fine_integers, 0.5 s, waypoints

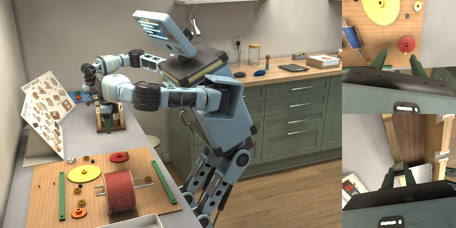R 492 -510 965, -12 -7 -99, -99 10 12, 26. L 490 37 1011, 0 1 -100, -32 -95 -1, 62. Base. Camera 659 1488 1620, -28 -89 -36, -95 32 -4
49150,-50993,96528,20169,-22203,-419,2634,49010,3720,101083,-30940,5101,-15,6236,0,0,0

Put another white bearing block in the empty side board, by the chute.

49150,-50993,95928,20204,-22236,-358,36,48976,3728,101050,-30939,5101,-17,6236,1,28,2
